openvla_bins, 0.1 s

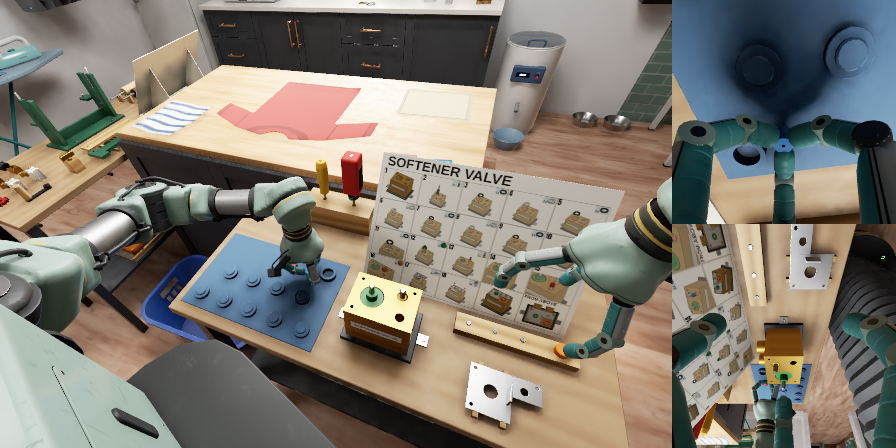R 288 104 435, -18 60 78, -79 39 -48, 110, tips 0 -63 147, 55 31 147, -55 31 147. L -66 119 771, 8 69 72, -100 2 9, 10, tips 0 13 131, 12 -7 132, -11 -6 131. Base. Camera 651, -8 -69 -72

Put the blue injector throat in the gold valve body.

128 128 128 128 128 128 197 128 128 128 128 128 128 128 128 128 134 124 114 128 129 129 0 128 128 128 128 128 128 128 128 128 128 128 128
